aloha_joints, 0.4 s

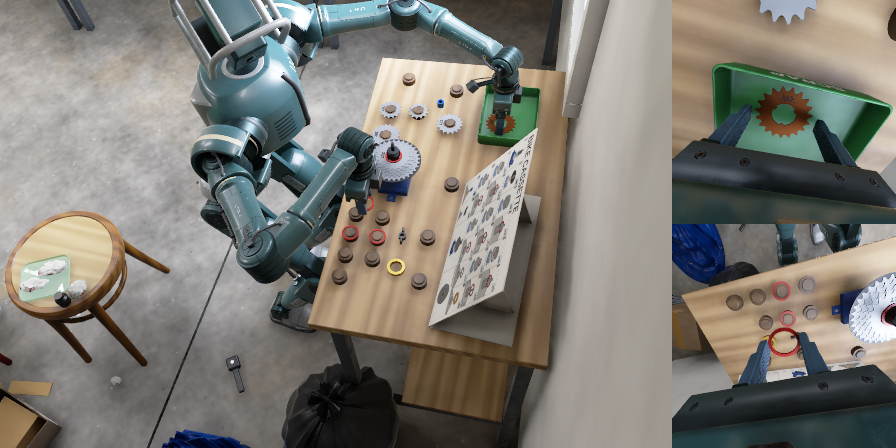R joints 109 54 -90 123 -72 97 -112, 358 -198 184, -1 0 -100, -3 100 0, 41. L joints 90 25 -102 50 -82 81 -154, 620 238 28, 1 0 -100, -3 100 0, 87. Torso joints 330. Base. Camera 691 -1012 1462, -25 48 -84, 95 27 -13
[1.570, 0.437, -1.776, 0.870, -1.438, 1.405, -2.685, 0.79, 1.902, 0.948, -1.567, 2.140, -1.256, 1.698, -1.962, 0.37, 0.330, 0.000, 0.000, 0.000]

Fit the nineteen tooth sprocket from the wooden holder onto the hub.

[1.727, 0.530, -1.797, 1.097, -1.386, 1.492, -2.544, 0.79, 1.903, 0.948, -1.567, 2.140, -1.255, 1.699, -1.961, 0.29, 0.330, 0.000, 0.000, 0.000]
